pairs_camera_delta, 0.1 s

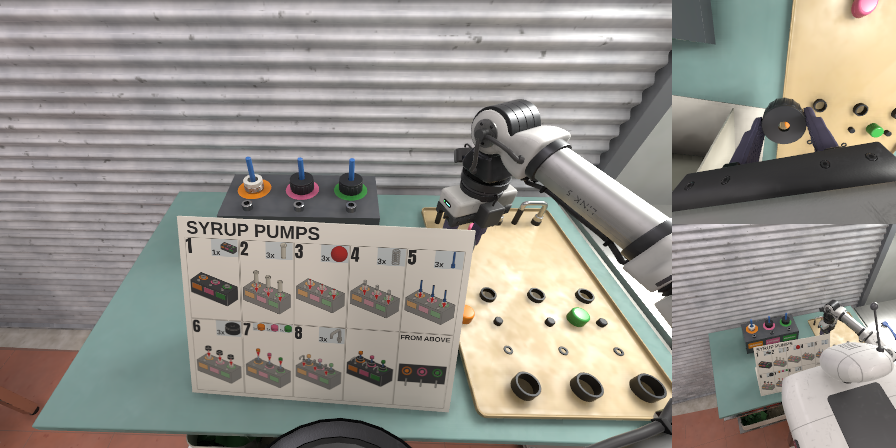R 228 32 575, 0 73 69, 95 -22 23, 52. Base. Camera 566, 0 -72 -69

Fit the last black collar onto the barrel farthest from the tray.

position x=-50 y=-32 z=+8 rotation rx=+0.5 ry=-6.5 rz=-6.2 grip=-10 | base forward=+0 left=+0 turn_left=+0.0
